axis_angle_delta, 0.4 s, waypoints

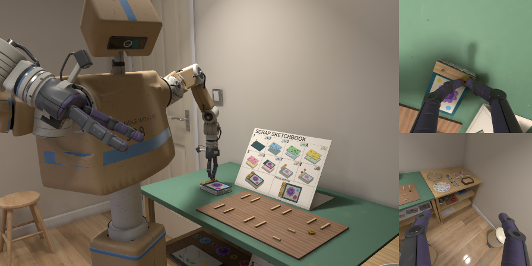R 317 -413 481, 80 28 -53, 40 -91 13, 126, tips 0 -74 146, 0 74 147. L 49 646 54, -1 0 -100, 5 100 0, 5, tips 0 9 146, 0 -13 146. Base. Camera 629 -859 597, -39 90 -20, 92 39 -3

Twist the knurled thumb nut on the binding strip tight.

right position: 0.0 0.0 0.0; rotation: -0.34 0.94 0.01 0.1
left position: 0.2 -0.2 -0.5; rotation: 0.00 0.00 -1.00 51.0; gripper: 0.0; thumb: 0.0 -1.8 -0.9; index: 0.0 2.4 -1.2
base: 0.0 0.0 0.0
